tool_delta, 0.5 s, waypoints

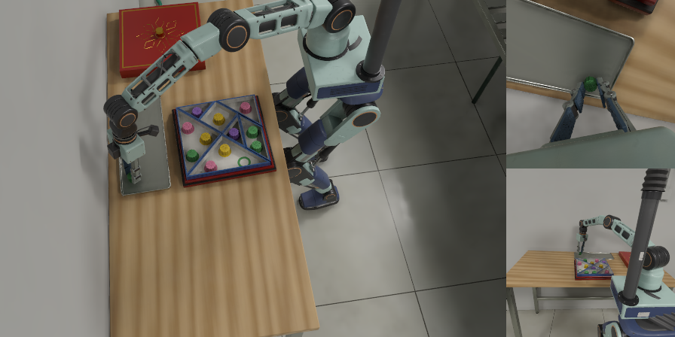R -374 1340 727, -10 99 -10, 66 0 -75, 29. Base. Camera 1378, -1 88 48, 100 1 0

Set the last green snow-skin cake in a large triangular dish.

R509513458500500499498 B500500500
